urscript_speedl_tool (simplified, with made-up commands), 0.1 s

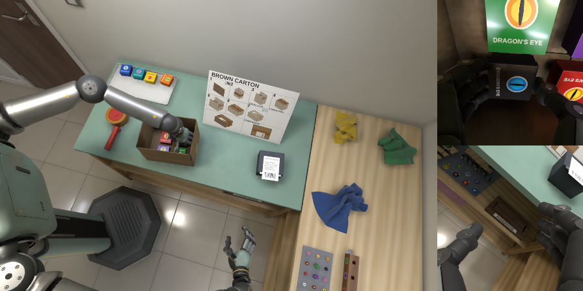R 79 1135 7, -1 56 83, 83 -46 32, 70, tips 0 -45 145, 23 43 147, 0 43 146, -23 43 147. L -184 1185 466, 2 99 12, -99 0 14, 52, tips 0 36 145, 23 -33 146, 0 -33 146, -23 -33 146. Base. Camera 1224, 0 94 35, 100 0 0

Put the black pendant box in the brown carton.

right: speedl(in_tool([0.000, 0.000, 0.000, 0.00, 0.00, 0.00]), a=5)
right: rq_move(112)
right: set_thumb([0.000, 0.000, 0.000])
right: set_index([0.000, 0.000, 0.000])
right: set_middle([0.000, 0.000, 0.000])
right: set_ring([0.000, 0.000, 0.000])
left: speedl(in_tool([-0.001, -0.001, -0.005, 0.00, 0.00, 0.00]), a=5)
left: rq_move(147)
left: set_thumb([0.000, 0.020, 0.000])
left: set_index([0.000, -0.010, 0.000])
left: set_middle([0.000, -0.010, 0.000])
left: set_ring([0.000, -0.010, 0.000])
set_base([0.000, 0.000, 0.00])
